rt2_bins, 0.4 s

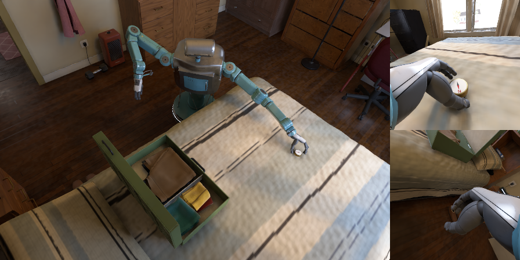R 472 -376 89, -6 0 -100, 100 0 -6, 36, tips 15 21 124, 21 72 125, 4 72 125. L 656 817 18, 58 14 -81, 13 -99 -9, 73, tips 16 -3 124, 21 -91 125, 4 -90 125. Base. Camera 1717 172 1409, -61 -5 -79, -18 98 7

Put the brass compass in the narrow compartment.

0 128 128 128 128 128 128 157 128 128 128 128 128 128 128 128 128 128 128 128 128 128 128 118 128 118 128 128 138 128 128 138 128 128 128 128
